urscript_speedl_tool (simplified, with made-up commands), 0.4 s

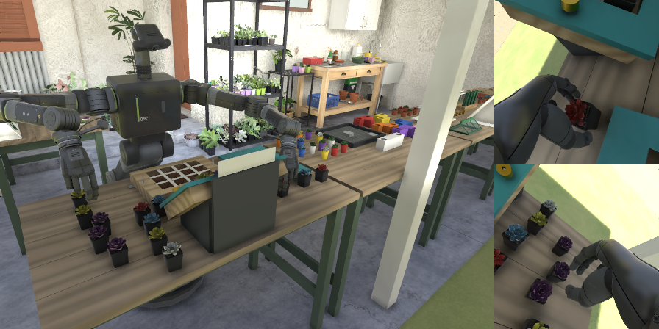R -437 464 790, 0 100 0, 61 0 -79, 25, tips 15 27 124, 23 67 126, 7 66 125, -10 41 66, -21 39 60. L 156 574 1100, 0 100 0, 8 0 100, 63, tips 15 -8 124, 24 -86 125, 7 -86 125, -10 -40 66, -22 -39 60. Base. Camera 627, 1 41 91, 100 -3 0

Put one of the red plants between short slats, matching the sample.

right: speedl(in_tool([0.041, -0.003, 0.013, 0.00, 0.00, -0.24]), a=5)
right: rq_move(154)
right: set_thumb([0.000, -0.022, 0.001])
right: set_index([0.000, 0.020, 0.000])
right: set_middle([0.000, 0.022, 0.000])
right: set_ring([0.000, 0.000, 0.000])
right: set_little([0.000, 0.000, 0.000])
left: speedl(in_tool([0.000, 0.000, 0.000, 0.00, 0.00, 0.00]), a=5)
left: rq_move(112)
left: set_thumb([0.000, -0.015, 0.000])
left: set_index([0.000, 0.013, 0.000])
left: set_middle([0.000, 0.013, 0.000])
left: set_ring([0.000, 0.000, 0.000])
left: set_little([0.000, 0.000, 0.000])
set_base([0.000, 0.000, 0.000])
